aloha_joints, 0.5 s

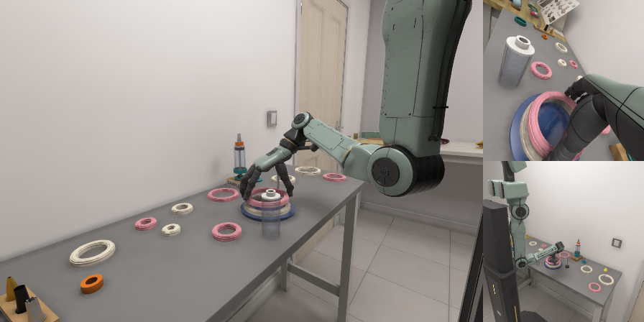R joints 27 -8 116 41 -98 -72, 425 -18 56, 4 6 -100, 57 82 7, 115, tips 19 -23 142, 27 129 147, 5 130 148, -16 123 145. Torso joints 759. Camera -10 541 329, 68 -70 -22, -72 -70 -3
[0.469, -0.141, 2.030, 0.714, -1.719, -1.255, 1.00, 0.019, -0.023, 0.142, 0.027, 0.129, 0.147, 0.005, 0.130, 0.148, -0.016, 0.123, 0.145, 0.759]

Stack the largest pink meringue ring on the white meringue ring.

[0.473, -0.143, 1.994, 0.712, -1.691, -1.283, 1.00, 0.018, -0.019, 0.143, 0.027, 0.123, 0.149, 0.005, 0.126, 0.148, -0.016, 0.122, 0.146, 0.759]
